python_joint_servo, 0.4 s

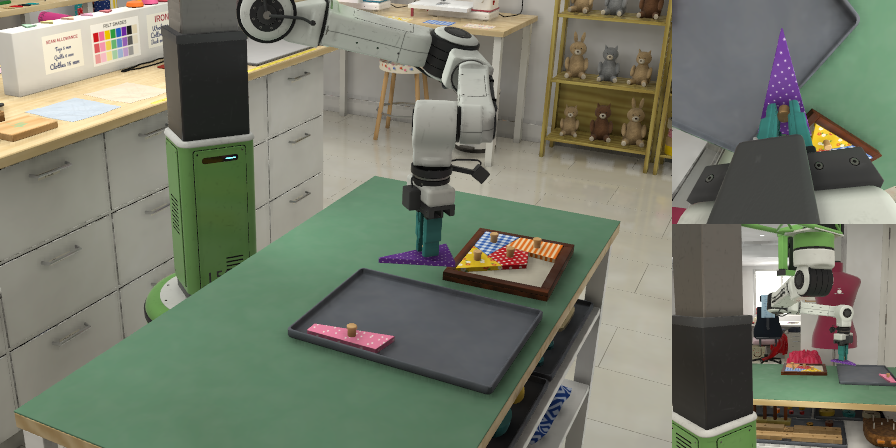R joints -71 78 100 101 -76 -83 64, 746 134 97, 0 0 -100, -100 10 0, 15. Torso joints 495. Base. Camera 1916 -603 711, -83 40 -38, 43 90 1
arm.servo_j([-1.239, 1.355, 1.739, 1.759, -1.324, -1.448, 1.117])
arm.gripper.move(0.015)
torso.move(0.495)
base.move(0.000, 0.000, 0.000)

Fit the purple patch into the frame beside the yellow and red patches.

arm.servo_j([-1.343, 1.396, 1.754, 1.569, -1.392, -1.396, 1.637])
arm.gripper.move(0.000)
